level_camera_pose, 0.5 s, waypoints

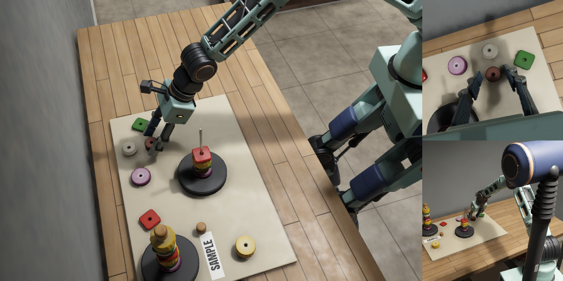R -159 799 567, -47 87 -14, -28 0 96, 57. Base. Camera 844, 0 82 58, 100 0 0
R460700392453587486472500596057 B500500500

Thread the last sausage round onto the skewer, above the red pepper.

R460701392453587486472500596034
